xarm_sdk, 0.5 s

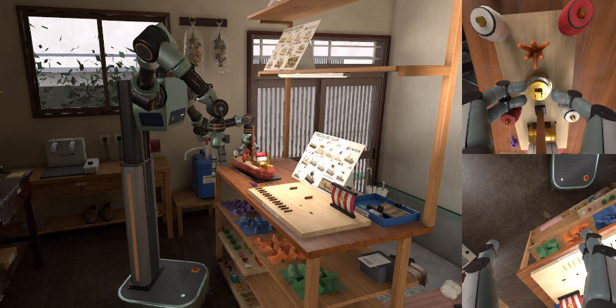R 411 -361 243, 0 0 -100, 0 100 0, 126, tips 0 -75 146, 12 74 147, -12 74 147. L 430 424 97, 0 0 -100, 87 49 0, 34, tips 0 26 129, 12 -25 130, -12 -25 131. Base. Camera 680 -1544 593, -18 96 -24, 98 18 -1
right.set_servo_cartesian([410.8, -361.0, 242.6, 180.0, -0.1, -180.0])
right.set_gripper_position(850)
right.move_thumb(0.0, -74.9, 145.6)
right.move_index(11.5, 73.6, 146.7)
right.move_middle(-11.5, 73.7, 146.7)
left.set_servo_cartesian([429.6, 423.7, 97.3, 179.9, 0.2, 119.1])
left.set_gripper_position(228)
left.move_thumb(0.0, 26.2, 129.1)
left.move_index(11.5, -24.6, 130.5)
left.move_middle(-11.5, -24.9, 130.7)
base.move(0.0, 0.0, 0.0)

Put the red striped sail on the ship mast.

right.set_servo_cartesian([410.7, -360.8, 242.7, 180.0, -0.1, -180.0])
left.set_servo_cartesian([476.3, 460.3, 139.0, 184.1, 2.8, 127.5])
left.move_thumb(0.0, 26.1, 129.1)
left.move_index(11.5, -24.4, 130.4)
left.move_middle(-11.5, -24.4, 130.6)
base.move(0.1, -0.2, 0.0)
